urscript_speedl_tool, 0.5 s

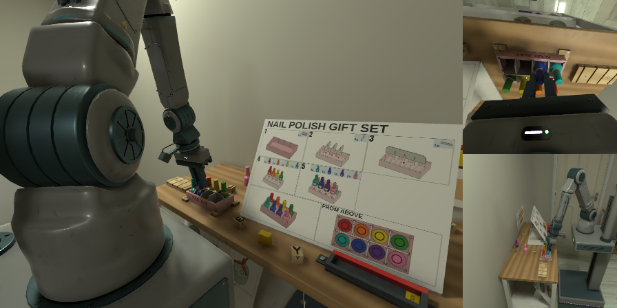R -115 267 635, 15 97 21, -83 1 55, 15. Base. Camera 341, -2 27 96, 100 6 0

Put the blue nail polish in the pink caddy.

speedl(in_tool([0.002, 0.001, 0.008, 0.00, 0.00, 0.00]), a=5)
rq_move(197)
set_base([0.000, 0.000, 0.000])
